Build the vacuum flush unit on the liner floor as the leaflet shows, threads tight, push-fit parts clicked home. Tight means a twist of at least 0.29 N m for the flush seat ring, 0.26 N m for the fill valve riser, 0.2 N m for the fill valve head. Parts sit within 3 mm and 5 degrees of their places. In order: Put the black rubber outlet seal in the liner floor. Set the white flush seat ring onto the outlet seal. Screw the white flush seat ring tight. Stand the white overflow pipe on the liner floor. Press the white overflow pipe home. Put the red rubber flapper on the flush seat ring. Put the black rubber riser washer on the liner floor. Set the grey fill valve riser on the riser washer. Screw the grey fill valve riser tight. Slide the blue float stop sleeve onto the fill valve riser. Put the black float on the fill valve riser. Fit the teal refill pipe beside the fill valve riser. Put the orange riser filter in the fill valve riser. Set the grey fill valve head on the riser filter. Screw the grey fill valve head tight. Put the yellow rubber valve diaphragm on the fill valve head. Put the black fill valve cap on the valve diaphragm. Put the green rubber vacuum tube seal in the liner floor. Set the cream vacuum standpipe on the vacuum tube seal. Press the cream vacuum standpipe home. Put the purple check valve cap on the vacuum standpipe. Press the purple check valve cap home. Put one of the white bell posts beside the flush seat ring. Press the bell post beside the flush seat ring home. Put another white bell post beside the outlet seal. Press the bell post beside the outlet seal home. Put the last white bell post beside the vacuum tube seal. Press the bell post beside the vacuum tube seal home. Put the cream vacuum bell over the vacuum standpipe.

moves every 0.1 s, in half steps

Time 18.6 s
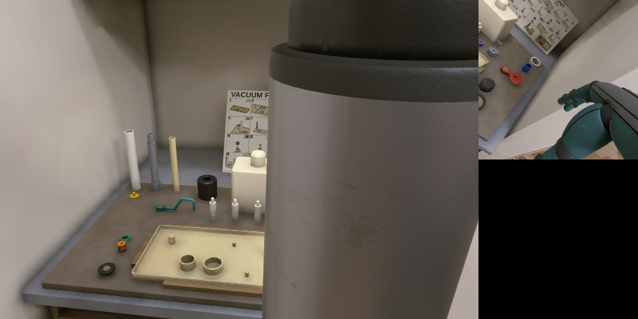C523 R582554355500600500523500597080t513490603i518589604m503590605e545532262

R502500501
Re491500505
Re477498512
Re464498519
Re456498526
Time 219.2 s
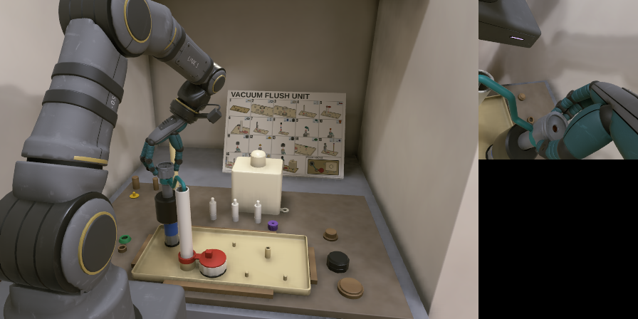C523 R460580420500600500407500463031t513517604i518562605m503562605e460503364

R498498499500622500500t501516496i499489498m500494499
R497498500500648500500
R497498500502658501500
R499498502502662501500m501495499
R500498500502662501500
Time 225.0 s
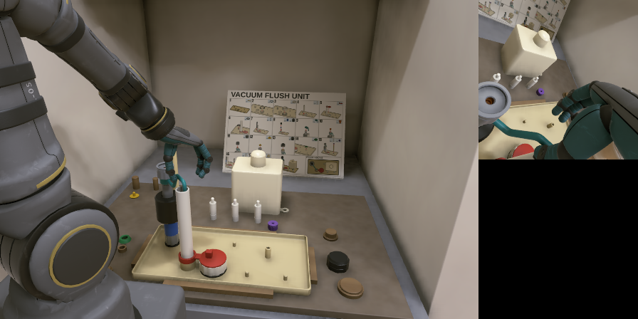C523 R474577408500600500587500550043t512511604i518567605m503567606e444491325

hold
hold
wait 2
R488502505
R473504514
R454506527
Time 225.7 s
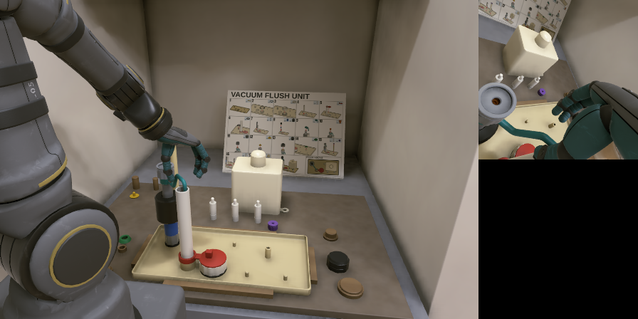C523 R472577409500600500587500550043t512511604i518567605m503567606e444491326

R444508542
R444510550
R451510550
R460510552
R465510552503492500500
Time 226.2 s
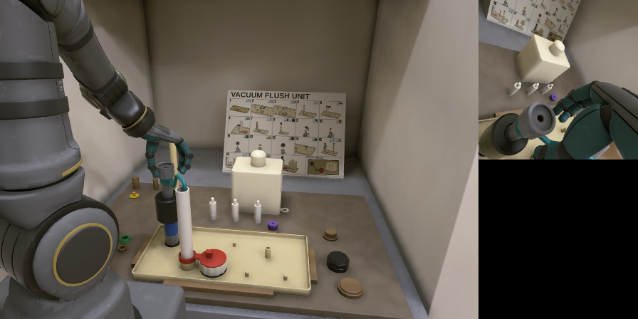C523 R462579418500600499587500550043t512511604i518567605m503567606e449491335

R475508539502452501500
R485508524502410501500
R494502508500392500500
R499498502503400500500
R500496500503414500500
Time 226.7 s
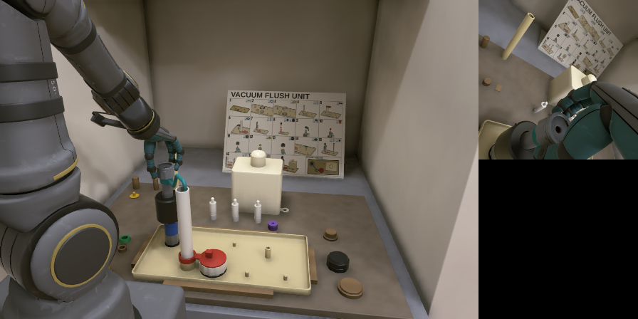C523 R459581421499600499551501586043t512511604i518567605m503567606e448491332

R502498501503424500500
R504498501501428498500
R504498501501430498500
R504498501501432498500
R503498503503432500500
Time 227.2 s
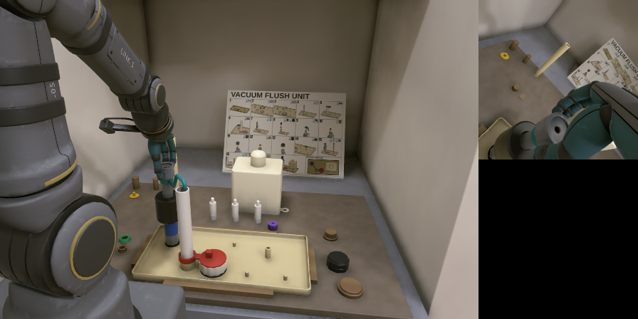C523 R459580421500600499508501600043t512511604i518567605m503567606e450491330

R503498503503432500500
R500498503503430500500
R500498503502408501500
R500498503502382501500
R502498501502356501500
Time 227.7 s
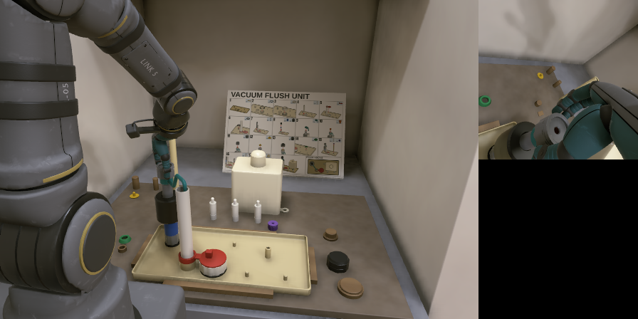C523 R459580421500600498453501588043t512511604i518567605m503567606e453492335

R504498501503340503500
R504498501503332503500
R504500498502330501500t501501500i500499500m500498500
R504500498500364503500t501507500i500493500m500493500
R503500497499414502500t500512500i500488500m500488500
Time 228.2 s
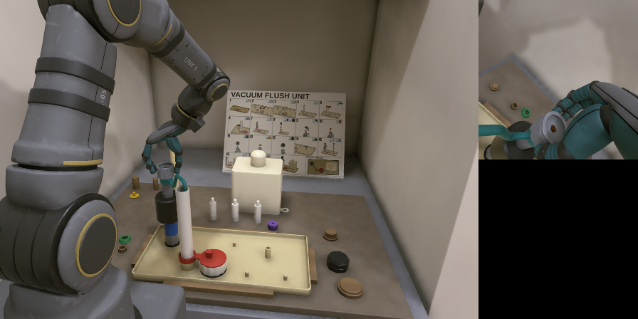C523 R460580421500600500400500507035t513514604i518563605m503563606e460498356

R503500497t500502500i500499500m500499499
R501500498500488500500t500509499i500496499m500500499
R501500498t501521494i499488496m500497497
Rt503531489i499481494m500492497
Rt503529490
Rt503530489i500478493m501489497
hold
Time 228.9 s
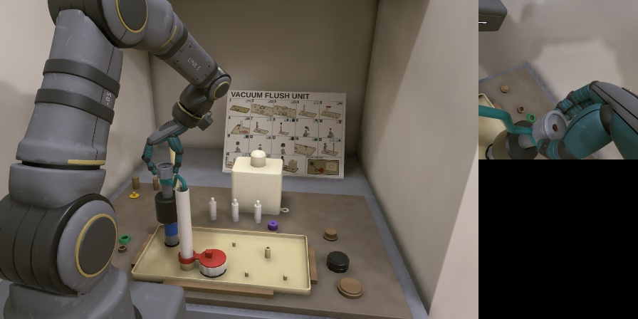C523 R460580421500600500400500497030t513518604i518561605m503560604e461500359

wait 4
R498498499
hold
hold
hold
R498498499499548502500
R498498499499598502500
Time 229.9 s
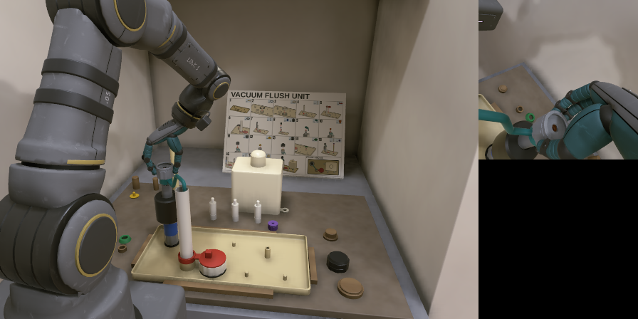C523 R460580421500600500400500506029t513518604i519560605m504560605e460500358

R498498499499640502500
R497498500500660500500
R497498500500668500500t505532488i498480494
R499498502500666500500
R500498500502642501500
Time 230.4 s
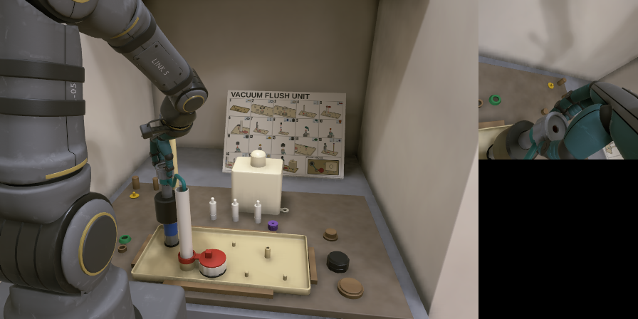C523 R459580421501600499443501582029t511517604i519560605m504559605e455492339

R500498500502612501500
R499498502503588500500
R499498502503576500500t507531488
R499498504503570500500
R499498504503568500500
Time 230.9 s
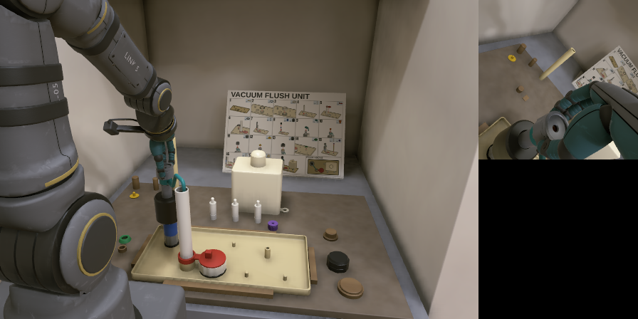C523 R460581420500600499507501600029t512518604i519560605m504560605e451491330

R497498503502568501500
R499498504500570500500
R499498504501570498500
R499498504501576498500
R501498506501598498500
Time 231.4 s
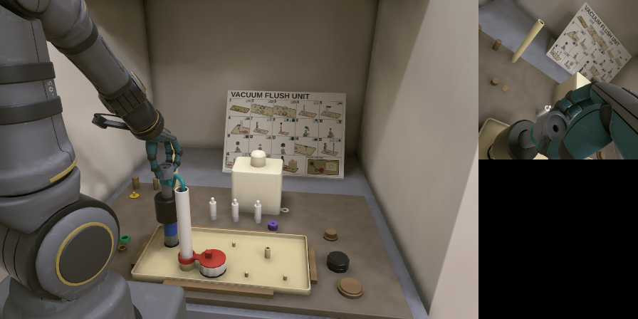C523 R460581420499600499546502589029t512518604i519560605m503560605e448491330

R501498506501620498500t507531489i497479493
R502498507503612497500
R501498506503590497500
R501498506503564497500
R501498506501552498500
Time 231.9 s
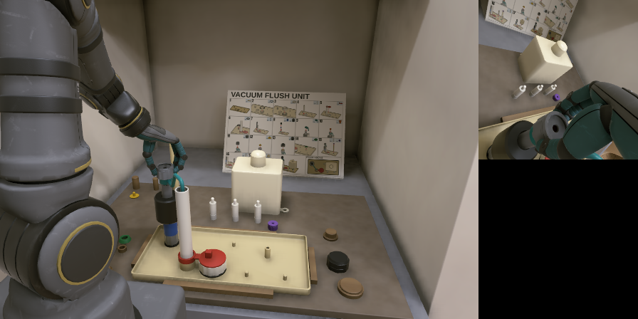C523 R460581421499600500591501542029t514518604i517561605m503560605e453493341

R501498506500546500500
R500498503500544500500
R500498503500542500500
R500498503498542499500
R500498503498542499500
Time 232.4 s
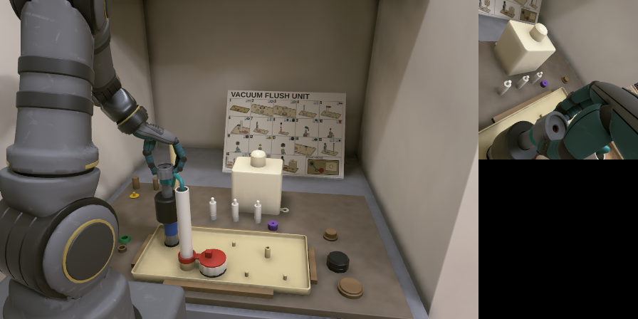C523 R460581421499600500599501516029t511518604i517560605m504560605e455495348

R500498503500542500500
R500498503500536500500e515514533
R502498501500528500500
R502498501500522500500t510531488
R502498501500518500500
